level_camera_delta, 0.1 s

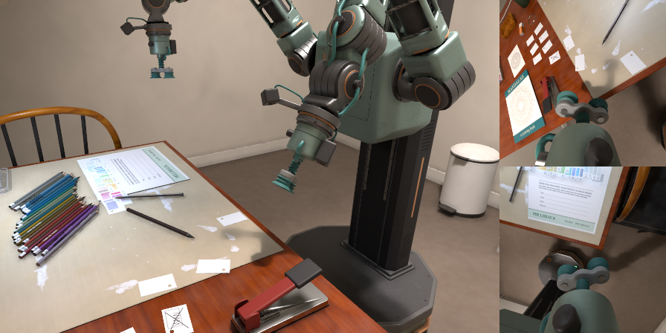R -230 188 1022, 3 99 -14, -85 10 51, 40. L 54 273 544, -45 81 -38, 24 52 82, 40. Camera 381, 0 40 92, 100 0 0

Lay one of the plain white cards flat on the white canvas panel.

R500500500 L472510488486511503500
